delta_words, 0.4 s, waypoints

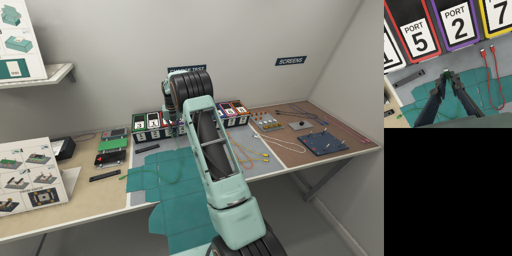R -100 599 646, 1 100 -1, 98 0 19, 15. Base. Camera 699, 0 65 76, 100 0 0

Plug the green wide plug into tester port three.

R left 26 down 37 away 15 ccw 3 close 15 B500500500
